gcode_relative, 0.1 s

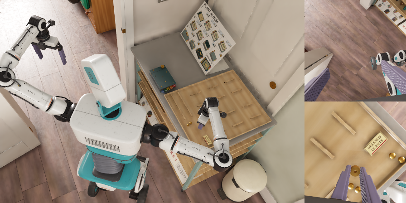R 294 -457 53, 1 0 -100, -96 28 -1, 22. L 323 432 313, 0 0 -100, 0 -100 0, 128. Base. Camera -485 -298 1476, 51 10 -85, 26 -97 4

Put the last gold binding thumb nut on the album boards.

T1 G91 G1 X15.3 Y16.8 Z4.2 A0.1 B-0.1 C8.0 S13.3
